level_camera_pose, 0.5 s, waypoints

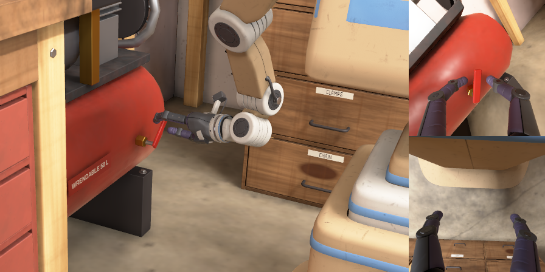R 466 459 1097, 0 100 0, -92 0 39, 126, tips 0 -74 146, 0 74 147. L -52 566 1427, -76 25 61, 60 64 49, 35, tips 0 26 146, 0 -25 147. Camera 902, 2 38 92, 100 -6 0
R616615524500600500408500539126t500500500i500500500 L487642607424525561560564549035t500500500i500500500

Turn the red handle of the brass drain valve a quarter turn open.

L485643609415525547549572550035
